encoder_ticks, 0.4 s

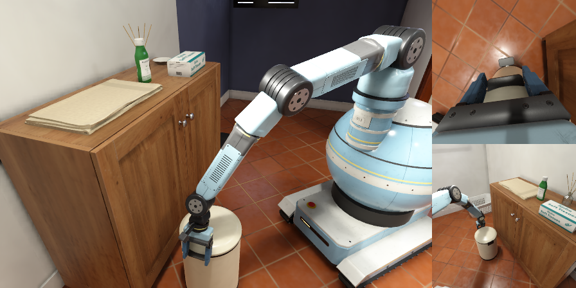R joints -6 93 -13 59 60 26 89, 949 30 356, 19 20 -96, 71 -71 0, 74. Camera 1135 608 1185, -36 -78 -51, -91 43 -1
1980,3103,1899,2725,2727,2349,3062,74

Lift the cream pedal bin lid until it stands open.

2002,3058,1936,2782,2740,2325,3007,68
